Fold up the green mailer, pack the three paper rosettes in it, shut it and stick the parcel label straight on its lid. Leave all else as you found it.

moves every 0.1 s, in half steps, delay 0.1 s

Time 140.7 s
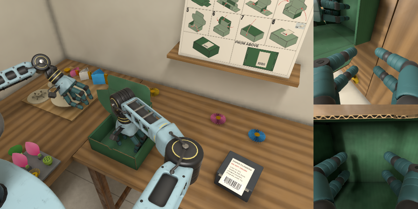C541 R468679395500600499412501548059t518462631i519538631m481537631r481463631e512621333 L420654431566573483429568518020t519519629i519482629m481483629r481517629e335616382

R502536499 L532500522499496493500
R503524497 L547500512499496493500e528498518
L553502494e522496513
Ri500501501m500501501r500499501 L540502473r500502500e500496500
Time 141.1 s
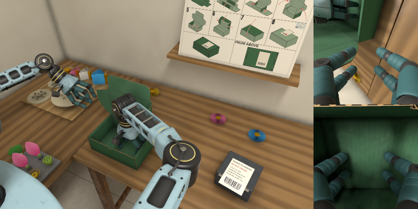C541 R469684396500600500412500547059t518462630i519537630m481537631r481463631e511623333 L424654434568571483431570517033t519525631i519476631m481476631r481524631e338617384

L517502459
Rt501499501m500502501 L496504443499498498500
L487504432499500496500
Rr500498501 L492508426498500491500
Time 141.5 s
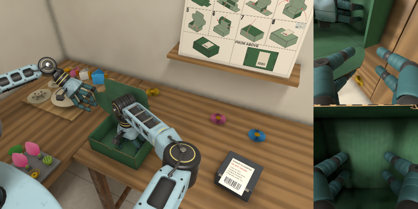C541 R469684396500600500412500547059t518462630i519538631m481537631r481463631e511624333 L428655428569571484431571516034t519525631i519475631m481475631r481526631e336616383

L504508425497500490500
Ri500502501 L523506428497500487500
Rm500503501 L539504435495498485500m500498501
Rt501499501 L559502446496494483500
